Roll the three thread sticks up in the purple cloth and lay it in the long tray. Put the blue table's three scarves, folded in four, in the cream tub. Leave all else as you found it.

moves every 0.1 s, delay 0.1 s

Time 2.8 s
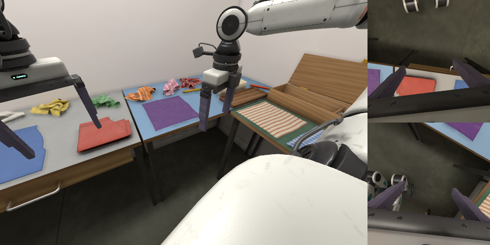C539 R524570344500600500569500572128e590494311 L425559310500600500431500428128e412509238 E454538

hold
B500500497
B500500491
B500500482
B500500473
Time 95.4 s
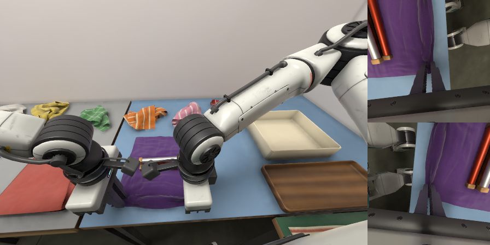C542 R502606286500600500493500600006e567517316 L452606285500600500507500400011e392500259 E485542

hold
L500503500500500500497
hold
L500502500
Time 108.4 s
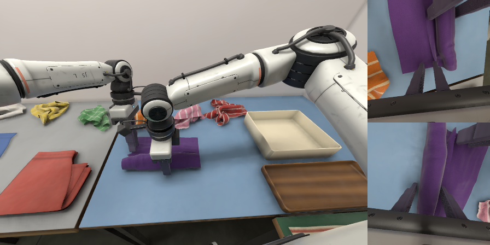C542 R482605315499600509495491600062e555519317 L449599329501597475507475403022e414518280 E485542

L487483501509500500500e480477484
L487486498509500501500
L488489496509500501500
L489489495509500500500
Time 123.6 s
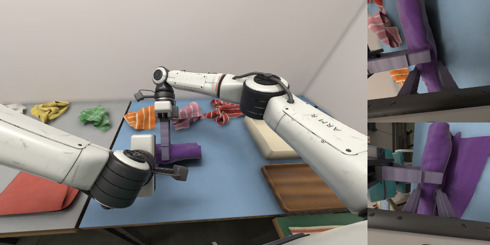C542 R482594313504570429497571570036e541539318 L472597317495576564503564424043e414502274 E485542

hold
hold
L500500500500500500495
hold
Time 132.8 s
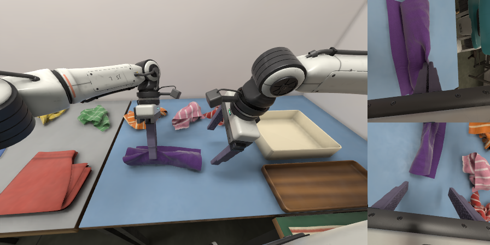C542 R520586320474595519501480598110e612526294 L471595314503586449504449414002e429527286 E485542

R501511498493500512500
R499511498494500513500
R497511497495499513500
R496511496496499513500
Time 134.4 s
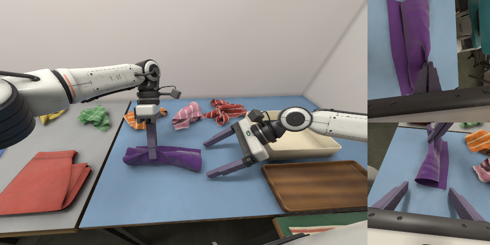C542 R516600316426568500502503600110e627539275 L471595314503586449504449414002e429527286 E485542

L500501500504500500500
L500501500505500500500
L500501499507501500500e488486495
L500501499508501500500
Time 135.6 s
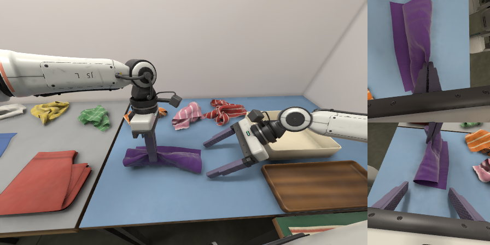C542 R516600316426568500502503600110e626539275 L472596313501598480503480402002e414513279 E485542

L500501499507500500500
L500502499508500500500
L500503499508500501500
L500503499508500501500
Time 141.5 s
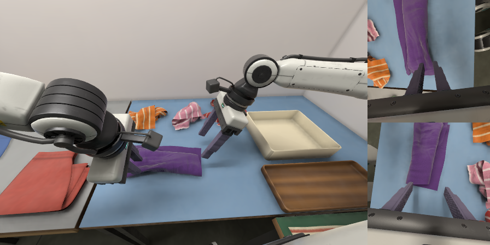C542 R510589324468595498498502600080e601524304 L459587303499597525505525403024e395495256 E485542

R481494509501499487495 L470489499492498500500e481504484
R478498508501500488500 L470491499492499500500e482507486
R474502507501500490495 L469494499492500500500e483508487
R470507506501501492500 L468497498493500500500e484509488
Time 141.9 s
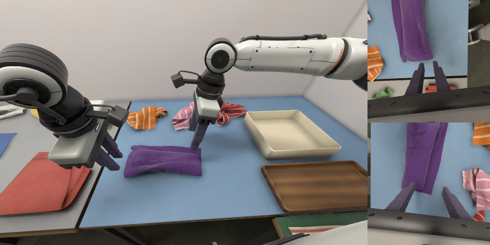C542 R503587328485599498498501600075e586518311 L448583302499599514507514401024e388497251 E485542

R467511504501501493495 L468499498494500500500e486509488
R469511504501501494500 L471501498494500500500e489508490
R473510504501501496495 L475500499495500500500
R480507503501501497500 L481500499496500500500
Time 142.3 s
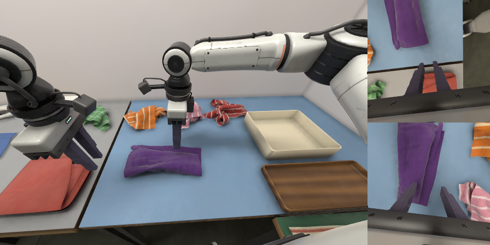C542 R487591330498600500499500600060e561517317 L432582301500600503506503400024e381502245 E485542

R486505501500501498495 L486500499497499501500
R493503501 L493500500
R498501501501500500495 L498500500500500500500
R500499500
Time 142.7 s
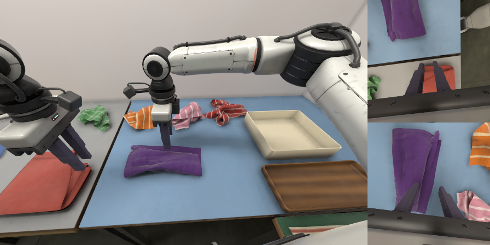C542 R482593331500600499501501600055e555518317 L427582301500600500507500400024e380503244 E485542

R500499500500500500495
hold
R500500500500500500495
hold
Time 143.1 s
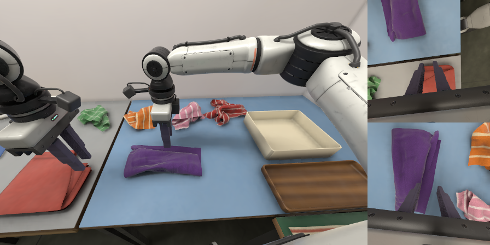C542 R482593331501600500501500600045e555518317 L427582301500600500507500400024e379503244 E485542

R500500500500500500495
hold
R500500500500500500495
hold
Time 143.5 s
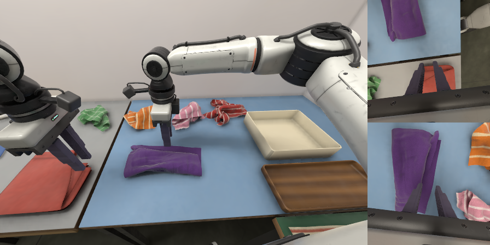C542 R482593331501600500501500600035e555518317 L427582301500600500507500400024e379503244 E485542

R500500500500500500495
hold
R500500500500500500495
R500501500500500500475
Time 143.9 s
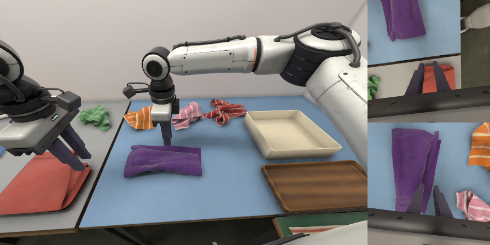C542 R482593331501600500501500600020e555518317 L427582301500600500507500400024e379503244 E485542

R498503500
R496506501
R494509502e494501500
R493511503500500501500
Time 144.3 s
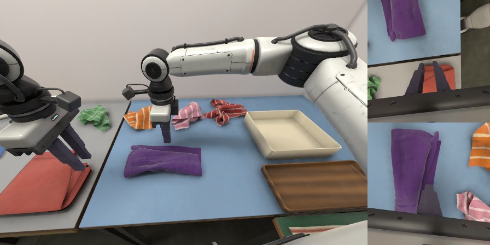C542 R481595331501600500501500600000e553519317 L427582301500600500507500400024e379503244 E485542

R491513503
R491516502
R493516501
R496514501
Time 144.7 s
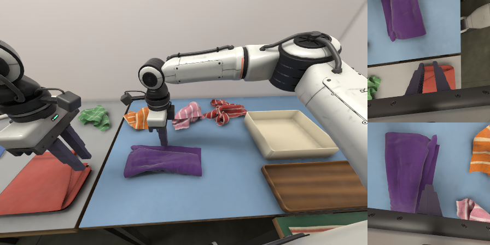C542 R478600332500600500500500600000e550521318 L427582301500600500507500400024e379503244 E485542

R498510500
R499507500
hold
hold
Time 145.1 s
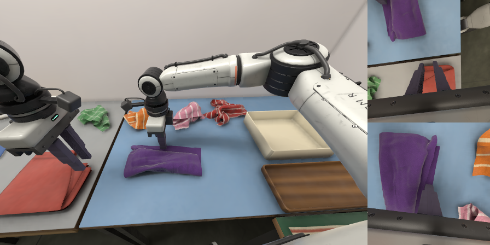C542 R476605332500600500501500600000e549524318 L427582301500600500507500400024e379503244 E485542

hold
R500500500
R500501500
R500502500
R500503500
hold
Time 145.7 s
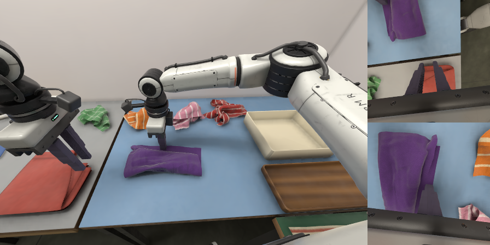C542 R476606332500600500501500600000e549524318 L427582301500600500507500400024e379503244 E485542

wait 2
R500503502
R499502504500499500500
R499502507
R499502510500499500500
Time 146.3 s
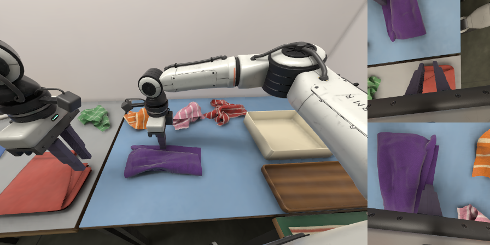C542 R476606333500600500500500600000e549525318 L427582301500600500507500400024e379503244 E485542

R499502512
R499502513500499500500
R499502513500498500500
R499502513
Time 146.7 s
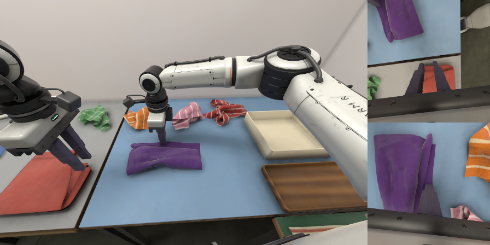C542 R475606339500600500498500600000e547526318 L427582301500600500507500400024e379503244 E485542

R499502513500499500500
R499502513501498500500
R499502513
R499502513500499500500
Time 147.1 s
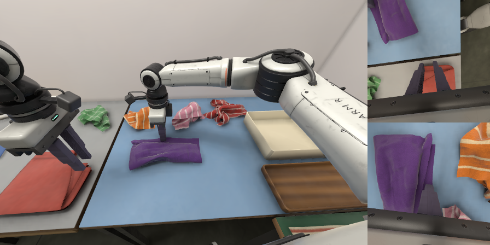C542 R475606345500600500496500600000e545528318 L427582301500600500507500400024e379503244 E485542

R499502512500499500500
R499502511500499500500
R499502508
R499502505501499500500
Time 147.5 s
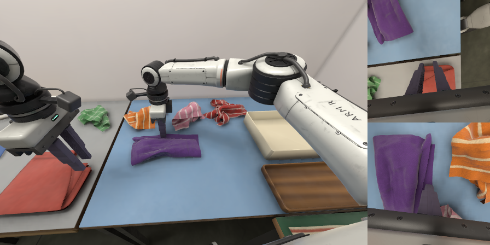C542 R474606349500600499494501600000e542529318 L427582301500600500507500400024e379503244 E485542

hold
hold
R500502501500500499524
R500498501
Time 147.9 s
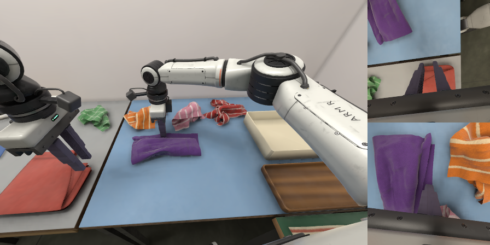C542 R474606349500600500494500600000e541529318 L427582301500600500507500400024e379503244 E485542

R500494501500500500500
R500487500
R501483498
R501484493
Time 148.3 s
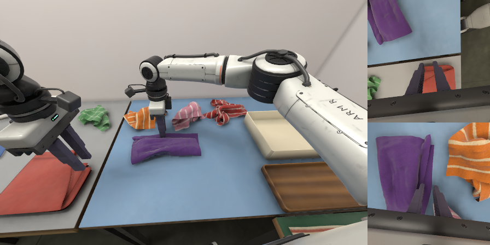C542 R474601349500600500494500600024e542527318 L427582301500600500507500400024e379503244 E485542

R501487486
R500492480
R500496477e507492500
R500501480e504494500
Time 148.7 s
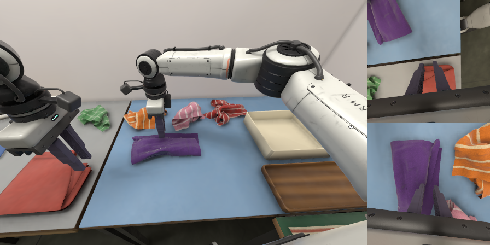C542 R475597341500600500493500600024e546523317 L427582301500600500507500400024e379503244 E485542

R501505485e504497500
R501507491e502502501
R500507496
R500505498
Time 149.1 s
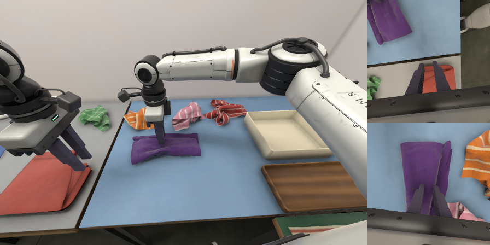C542 R475600337500600500494500600024e547523318 L427582301500600500507500400024e379503244 E485542

R500502499
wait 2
R500501500
hold
R500502500
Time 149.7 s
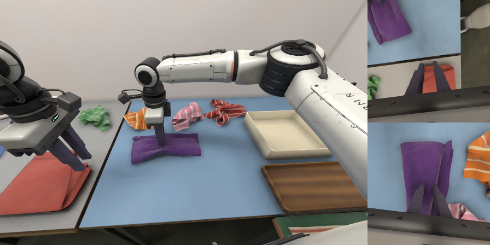C542 R475600336500600500494500600024e547524318 L427582301500600500507500400024e379503244 E485542

R500502500
R500502500
R500502500
hold
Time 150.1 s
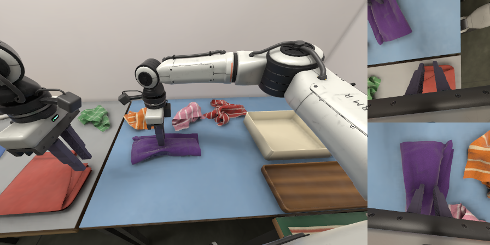C542 R475601336500600500494500600024e547524318 L427582301500600500507500400024e379503244 E485542

R500501500
R500502500
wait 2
R500501500500500500495
hold
R500502500
hold
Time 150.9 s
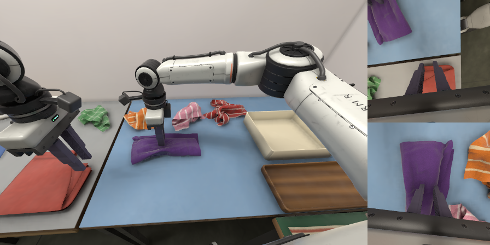C542 R475601336500600500493500600019e547525318 L427582301500600500507500400024e379503244 E485542

R500501500500500500495
hold
R500501500500500500496
hold
